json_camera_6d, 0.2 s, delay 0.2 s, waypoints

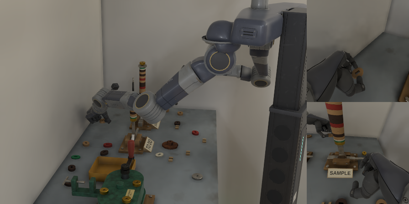R 58 14 2018, -22 97 -13, -90 -15 42, 25, tips 16 19 107, 16 74 107, 6 44 74, -10 41 66, -21 39 59. L -228 89 1913, 29 68 67, 80 22 -56, 14, tips 17 -27 107, 17 -66 108, 7 -45 63, -10 -41 57, -21 -41 51. Base. Camera 782, 1 -94 -34
{"right": {"position": [0.058, 0.014, 2.018], "rotation": [-0.382, -0.209, -0.900, -0.896, -0.152, 0.416], "gripper": 0.025, "thumb": [0.016, 0.019, 0.107], "index": [0.016, 0.074, 0.107], "middle": [0.006, 0.044, 0.074], "ring": [-0.010, 0.041, 0.066], "little": [-0.021, 0.039, 0.059]}, "left": {"position": [-0.228, 0.089, 1.913], "rotation": [0.529, -0.700, 0.480, 0.799, 0.218, -0.561], "gripper": 0.014, "thumb": [0.017, -0.027, 0.107], "index": [0.017, -0.066, 0.108], "middle": [0.007, -0.045, 0.063], "ring": [-0.010, -0.041, 0.057], "little": [-0.021, -0.041, 0.051]}, "base": [0.000, 0.000, 0.000]}

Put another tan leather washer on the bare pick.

{"right": {"position": [0.058, 0.014, 2.018], "rotation": [-0.383, -0.209, -0.900, -0.895, -0.155, 0.418], "gripper": 0.025, "thumb": [0.016, 0.018, 0.107], "index": [0.016, 0.074, 0.108], "middle": [0.007, 0.043, 0.074], "ring": [-0.010, 0.040, 0.065], "little": [-0.021, 0.039, 0.059]}, "left": {"position": [-0.217, 0.028, 1.848], "rotation": [0.525, -0.701, 0.482, 0.797, 0.206, -0.568], "gripper": 0.000, "thumb": [0.017, -0.031, 0.105], "index": [0.019, -0.058, 0.105], "middle": [0.007, -0.044, 0.063], "ring": [-0.010, -0.041, 0.057], "little": [-0.021, -0.041, 0.052]}, "base": [0.000, 0.000, 0.000]}
